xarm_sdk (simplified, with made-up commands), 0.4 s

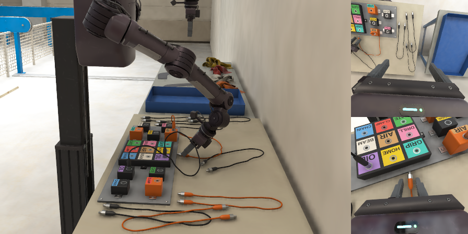R 350 23 17, -62 16 -77, 25 97 0, 33. L 343 509 455, 0 0 -100, 0 100 0, 110. Base. Camera 385 -1541 670, -5 95 -31, 100 6 2
right.set_servo_cartesian([350.4, 23.1, 17.2, -180.0, -39.9, 165.5])
right.set_gripper_position(251)
left.set_servo_cartesian([342.9, 509.1, 454.8, -179.9, -0.1, -180.0])
left.set_gripper_position(850)
base.move(0.0, 0.0, 0.0)

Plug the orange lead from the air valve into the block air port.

right.set_servo_cartesian([349.5, 24.9, 8.8, -180.0, -39.8, 165.5])
left.set_servo_cartesian([343.0, 510.9, 454.0, -179.9, -0.1, -180.0])
base.move(0.1, 0.0, 0.0)
